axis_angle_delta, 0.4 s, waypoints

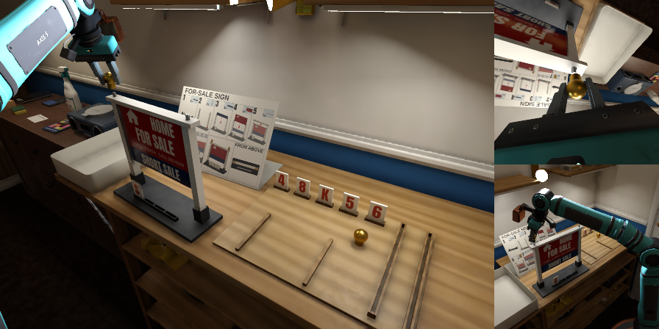R 594 417 378, 29 22 -93, -60 80 0, 34. Base. Camera 202 -448 600, 64 57 -52, 65 -76 -4

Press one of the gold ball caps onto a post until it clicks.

position: 0.0 0.0 -0.3; rotation: 0.89 -0.38 0.27 0.3; gripper: 2.5
base: 0.0 0.0 0.0
